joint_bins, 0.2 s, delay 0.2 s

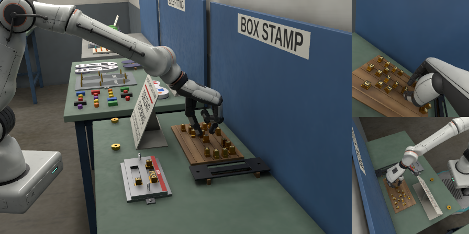R joints -12 18 100 9 27 -28, 709 180 59, 5 2 -100, 93 36 5, 9, tips 21 45 177, 22 88 178, 9 62 106, -14 57 94, -30 55 85. Torso joints 356. Base. Camera 810 -1025 563, -15 92 -35, 99 15 -4

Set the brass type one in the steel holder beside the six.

128 129 129 130 126 127 17 128 128 128 128 128 128 128 128 128 128 128 128 128 128 128 128 128 128 128
